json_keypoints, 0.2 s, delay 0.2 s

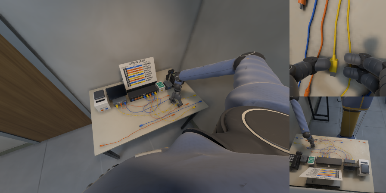R 549 -592 8, -21 -6 -98, 94 26 -22, 24, tips 0 -25 159, 15 21 159, -15 22 159. Base. Camera 125 -38 937, 57 -23 -79, -38 -92 0
{"arm": {"points": [573.5, -584.9, 125.6, 527.9, -597.2, 13.1, 569.2, -585.8, 3.7], "thumb": [0.0, -25.1, 158.7], "index": [15.2, 20.8, 158.9], "middle": [-15.2, 21.6, 159.2]}, "base": [0.0, 0.0, 0.000]}

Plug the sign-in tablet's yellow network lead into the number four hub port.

{"arm": {"points": [578.9, -584.2, 132.0, 531.1, -597.4, 20.1, 576.5, -584.8, 9.6], "index": [15.2, 27.0, 162.0], "middle": [-15.2, 25.9, 161.2]}}
